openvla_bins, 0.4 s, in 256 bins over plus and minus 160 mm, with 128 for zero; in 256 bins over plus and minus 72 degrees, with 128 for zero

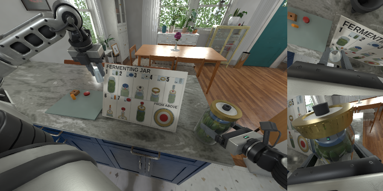R 307 122 415, -24 -33 92, 97 -16 19, 103. L -209 -103 439, 2 58 82, 100 6 -7, 33. Base. Head 31 40. Camera 461, 0 -76 -64

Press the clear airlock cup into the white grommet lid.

128 128 128 128 128 128 216 198 130 98 128 146 143 53 128 128 128 128 128
